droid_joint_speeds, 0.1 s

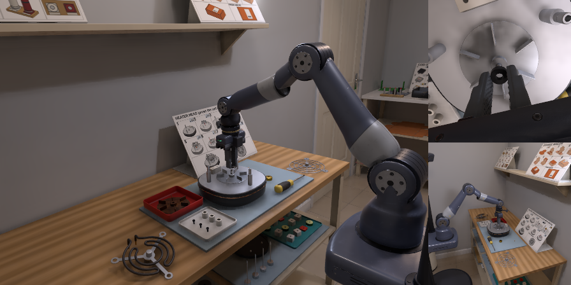R joints 0 46 65 0 68 2, 607 4 130, 1 0 -100, -2 -100 0, 21. Torso joints 539. Base. Camera -108 803 571, 67 -67 -31, -72 -69 -5

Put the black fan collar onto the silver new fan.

[0.01, 0.05, -0.01, 0.00, -0.04, -0.01, 1.00, 0.000, 0.000, 0.000, 0.00]
